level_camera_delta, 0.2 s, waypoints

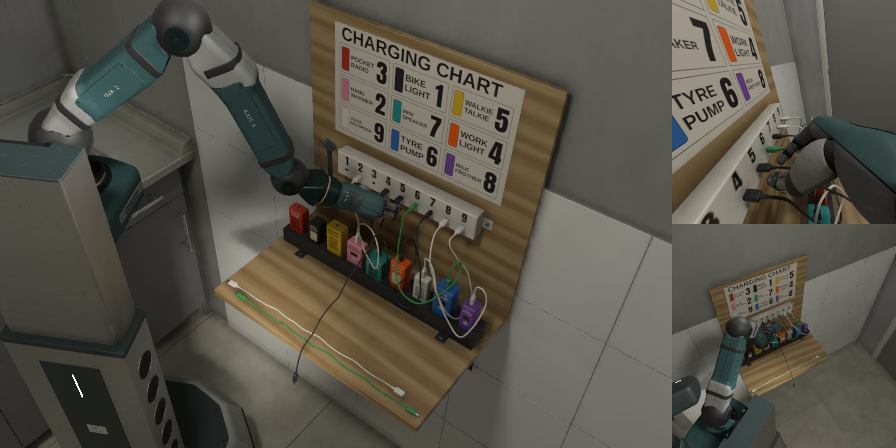R 115 924 1078, 60 57 55, 68 -1 -73, 6, tips 15 32 124, 16 62 126, 7 43 74. Base. Camera 1989, 0 67 74, 100 0 0

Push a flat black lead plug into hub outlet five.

R501501500500500500494t500505500i501494500m500500500 B500500500
